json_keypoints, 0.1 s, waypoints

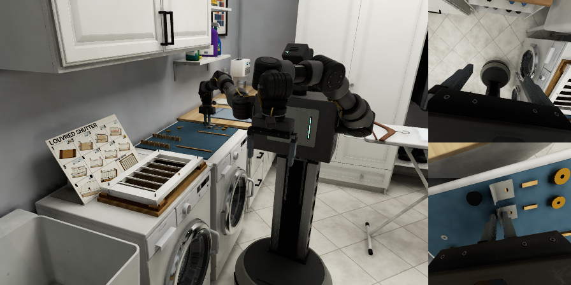R -375 -718 45, 0 0 -100, -11 99 0, 15. L 605 59 335, 0 0 -100, 0 -100 0, 110. Base. Camera 1377 295 692, -82 -45 -37, -48 88 0
{"right": {"points": [-375.2, -717.9, 165.0, -373.3, -735.3, 45.0, -377.1, -700.5, 45.0]}, "left": {"points": [605.4, 59.4, 455.2, 605.4, -5.6, 335.2, 605.4, 124.4, 335.2]}, "base": [0.0, 0.0, 0.000]}

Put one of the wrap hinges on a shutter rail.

{"right": {"points": [-375.4, -718.8, 165.5, -373.5, -728.7, 45.5, -375.7, -708.8, 45.5]}, "left": {"points": [605.5, 58.7, 455.5, 605.5, -6.3, 335.5, 605.5, 123.7, 335.5]}, "base": [-0.1, 0.0, 0.001]}
